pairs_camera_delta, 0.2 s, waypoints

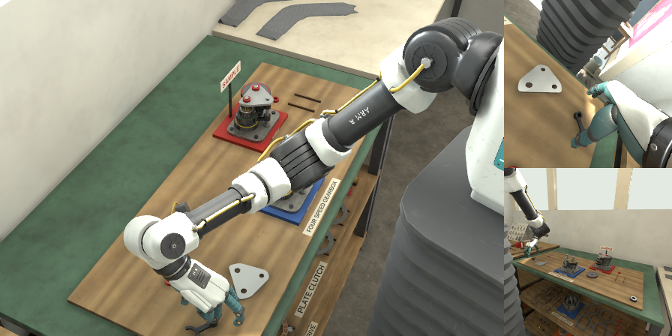R -79 276 1156, -1 71 70, 94 24 -23, 96, tips 15 -9 124, 24 101 125, 6 103 125, -10 40 66, -21 39 59. Camera 1074, 1 -71 -70

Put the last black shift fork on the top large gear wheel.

position x=+0 y=+4 z=+1 rotation rx=+0.5 ry=-0.3 rz=-0.4 grip=-24 thumb thumb_x=+0 thumb_y=+15 thumb_z=+1 index index_x=+0 index_y=-12 index_z=+0 middle middle_x=+0 middle_y=-12 middle_z=+0 ring ring_x=+0 ring_y=+0 ring_z=+0 little little_x=+0 little_y=+0 little_z=+0
